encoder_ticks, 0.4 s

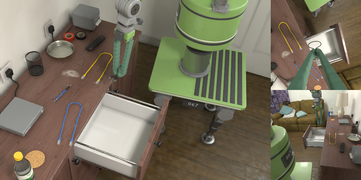R joints -59 47 94 2 33 -10, 395 549 358, 5 10 -99, -93 37 0, 0. Torso joints 43. Camera 166 1529 1336, 10 -67 -74, -97 -22 7
1378,2577,3123,2066,2419,1930,0,43

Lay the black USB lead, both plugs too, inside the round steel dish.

1477,2592,3090,2059,2430,1927,0,43
